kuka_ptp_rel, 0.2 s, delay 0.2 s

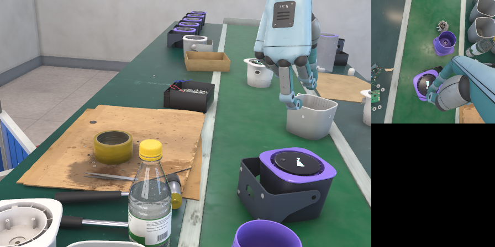R joints -53 9 22 64 -4 74 127, 678 578 270, -5 65 -76, 34 -70 -62, 14, tips 18 50 146, 20 61 149, 5 104 149, -12 51 67, -26 50 61. Camera 1038 7 448, -71 58 -40, 62 79 5

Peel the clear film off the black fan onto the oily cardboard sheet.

GRIP(0.4)
